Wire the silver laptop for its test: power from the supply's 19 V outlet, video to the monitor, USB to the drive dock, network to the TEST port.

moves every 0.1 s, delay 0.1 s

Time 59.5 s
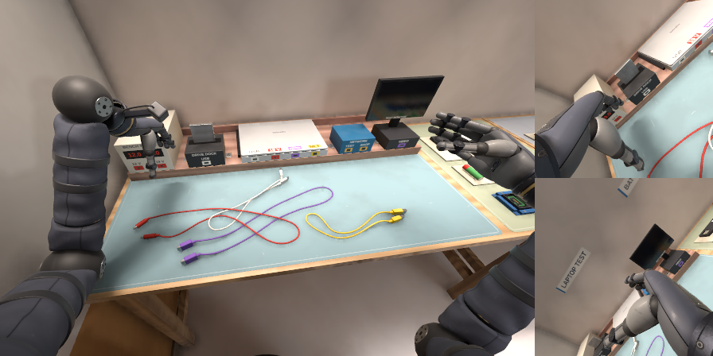C543 R583553338412495547547501588096t515488623i521606624m504606625r487607622l472604602e582625265 L433584357500600500497500400096t515512623i521394624m504394625r487393622l472396602e409601293

hold
Lm500502500
Li498500500m500519499r500511501l500502501
Li496500500m500544485r500542494l502524507
Li495500500m502555462r502563467l506554496
Lm502540457r503550448l507560468
Li498500500m502517470l505537455
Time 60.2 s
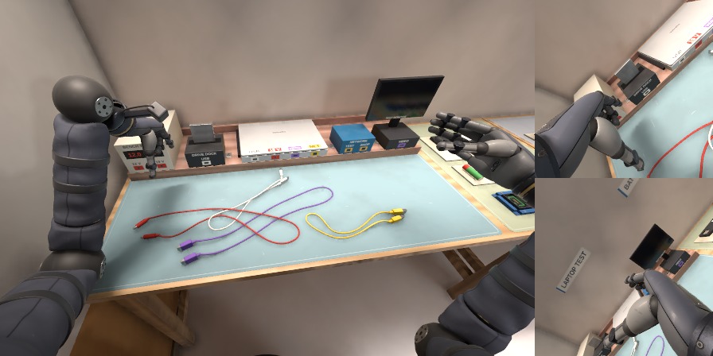C543 R583553338412495547547501588096t515488623i521606624m504606625r487607622l472604602e582625265 L433584357500600500497500400076t515512623i517395624m505448599r488451602l476439605e409601293

Ll501511465
Lm500501494l500500486
Lt500499500i500501500m500500495r500499495l500499494
L504501500500499499500t500491501i500509501e498500499
L510503500501497498500t500486501i500512501e496499498
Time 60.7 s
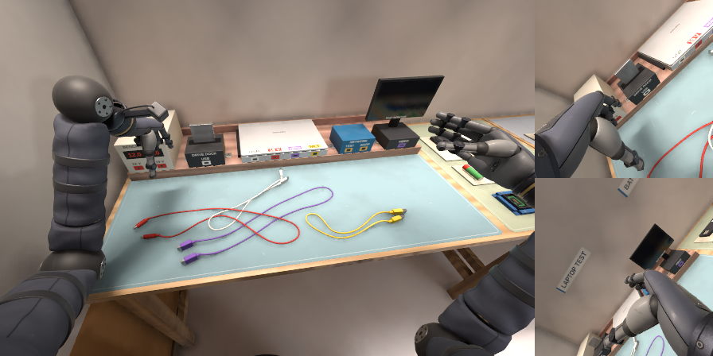C543 R583553338412495547547501588096t515488623i521606624m504606625r487607622l472604602e582625265 L433584357500600500497500400070t515511623i515396624m506457575r490460568l478461561e409601293

L518505501501495496500t500486499i500515495e495499498
L526508502502493494500t500488493i500514489e496499498
L536510503503490493500t500487485i500514483e497499499
L544513503503488491500t501490485i501511488e503500502
L549515504503487490500t501489489i501510494e517507505
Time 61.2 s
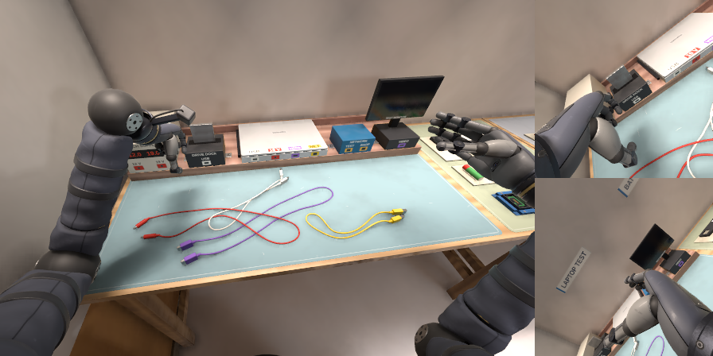C543 R583553338412495547547501588096t515488623i521606624m504606625r487607622l472604602e582625265 L447588359509600504510503401034t516488614i516422611m506457574r490460566l479461560e407600293

L551516505504486489500t500496497i500500501
L552516506504486489500t500489497i501507497m500500498r500500498l500500498
L552516507504486489500t500496499i500503499m500499500r499500500l501500500
L551516509504486489500m500500501r500500501
L551515511504486489500t500502500i500501501m500500501r500500501l500500501e533506504
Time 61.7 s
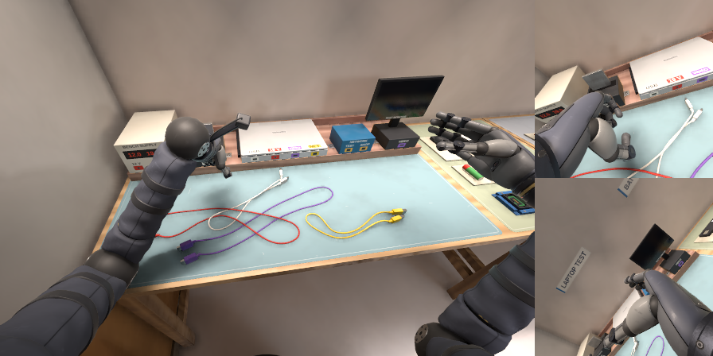C543 R583553338412495547547502588096t515488623i521606624m504606625r487607622l472604602e582625265 L475597362526595515536505407018t516476606i517430607m506456574r490460566l479461559e422606295

L550516512503486490500t501493498i502509497m500500498r500500498l500500498e522495509
L548518514503487490500t501500500i500500501m501500500r500500499l500500499e516489512
L543521514503488491500i499497501m500500501l500500501e518494508
L536523512503490492500t500503501r500500501l500500501e522502502
L528524509503492494500
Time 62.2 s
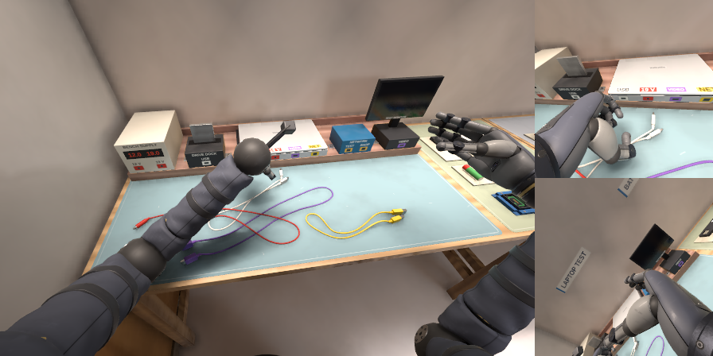C544 R583553338412495547547502588096t515488623i521606624m504606625r487607622l472604602e581625265 L501607370537589528558502418018t517476606i517431608m506456574r490460565l478461559e436605299

L519523507502494495500
L511520505
L505515503500498498500
L502509501
hold
